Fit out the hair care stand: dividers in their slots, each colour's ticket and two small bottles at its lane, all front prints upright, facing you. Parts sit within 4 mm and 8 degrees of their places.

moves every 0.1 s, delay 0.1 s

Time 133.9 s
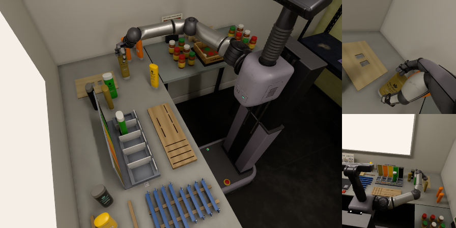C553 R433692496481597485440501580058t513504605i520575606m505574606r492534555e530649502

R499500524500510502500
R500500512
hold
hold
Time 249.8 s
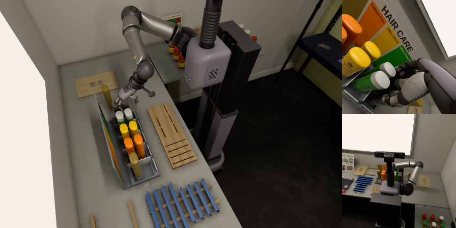C553 R455687404497600509405500469059t513504605i520575605m505575605r492534555e460625479

R454506548504551500500e497506507
R454507548503551500500e496508506
R454507548503551500500e498504504
R454508548503551499500e501497499
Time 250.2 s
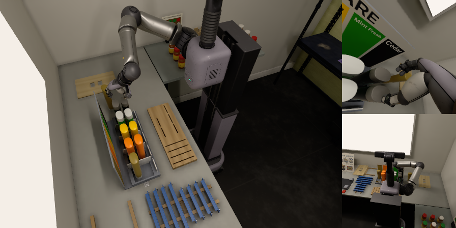C553 R441689418503599512403501523059t513504605i520575605m505575605r492534555e459626481

R455507547503550499500e503494495
R459506544503547499500e503493492
R463504539502541499500e501498492
R472503530502532499500
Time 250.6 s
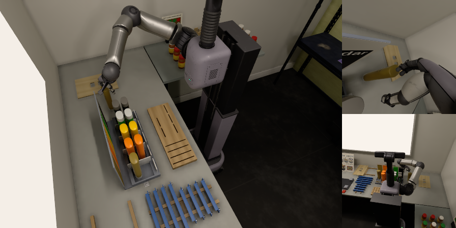C553 R427692433512599511428501569059t513504605i520575605m505575605r492534555e459626481

R480502521501523500500
R489501512501514500500
R495500506
hold
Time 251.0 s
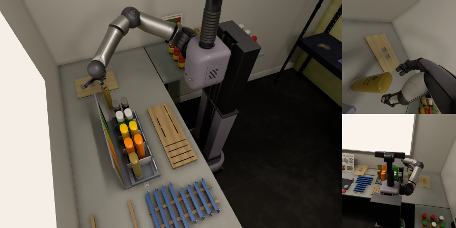C553 R419693441516598508451500587059t513504605i520575605m505575605r492534555e459626479

hold
hold
R501506499500497500500t500498500i500502500m500502500
R501514499499495500500
